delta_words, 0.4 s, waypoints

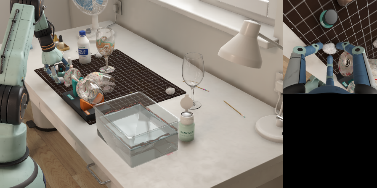R -391 850 1808, 17 98 10, 87 -10 -48, 42, tips 0 -30 146, 25 14 146, -25 15 146. Base. Camera 878, -1 46 89, 100 3 0

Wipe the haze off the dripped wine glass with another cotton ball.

R right 0 tipaway 0 close 13t500507500i494496500m506497500 B500501500
